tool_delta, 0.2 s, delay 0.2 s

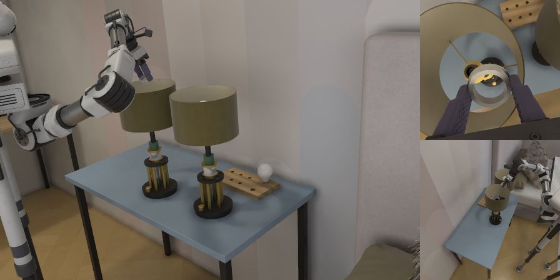R -264 296 1497, 26 91 31, 66 7 -75, 48. Base. Camera 802, -3 35 94, 100 8 0

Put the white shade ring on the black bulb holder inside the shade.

R505456550503493474490
